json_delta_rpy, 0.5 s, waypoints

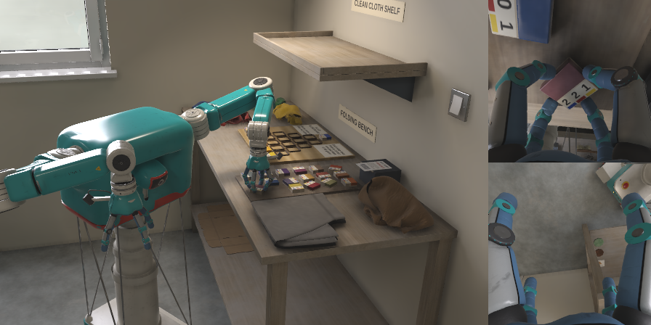R 418 -318 956, 0 1 -100, 0 100 1, 126, tips 0 -73 123, 72 0 123, 0 72 123, -72 0 123. L 316 339 832, 1 0 -100, 95 32 1, 44, tips 0 28 123, 29 0 124, 0 -29 123, -29 0 123. Base. Camera 1366 -1002 1623, -59 71 -38, 77 64 1

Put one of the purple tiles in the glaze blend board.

{"right": {"position": {"x": 0.2, "y": 0.1, "z": -0.1}}, "left": {"position": {"x": -0.7, "y": 1.0, "z": 15.7}, "rotation": {"roll": 0.0, "pitch": 0.1, "yaw": 0.0}, "grip": 0.21, "thumb": {"thumb_x": 0.0, "thumb_y": -11.7, "thumb_z": -4.1}, "index": {"index_x": -14.7, "index_y": 0.0, "index_z": -6.2}, "middle": {"middle_x": 0.0, "middle_y": 16.8, "middle_z": -6.3}, "ring": {"ring_x": 16.6, "ring_y": 0.0, "ring_z": -6.3}}}
